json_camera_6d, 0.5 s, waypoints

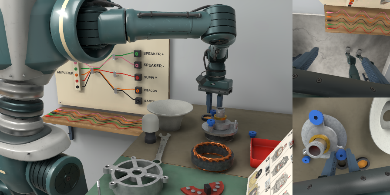R 247 47 1123, 2 95 32, -82 -17 54, 25. L -445 -214 1418, 2 95 31, 86 15 -49, 110. Base. Camera 481, -2 -95 -31
{"right": {"position": [0.247, 0.047, 1.123], "rotation": [-0.569, 0.270, -0.777, -0.822, -0.166, 0.545], "gripper": 0.025}, "left": {"position": [-0.445, -0.214, 1.418], "rotation": [0.512, -0.274, 0.814, 0.859, 0.146, -0.491], "gripper": 0.110}, "base": [0.000, 0.000, 0.000]}

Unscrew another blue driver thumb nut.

{"right": {"position": [0.247, 0.048, 1.122], "rotation": [-0.989, -0.024, 0.145, 0.146, -0.311, 0.939], "gripper": 0.040}, "left": {"position": [-0.445, -0.214, 1.418], "rotation": [0.512, -0.275, 0.814, 0.859, 0.146, -0.491], "gripper": 0.110}, "base": [0.000, 0.000, 0.000]}
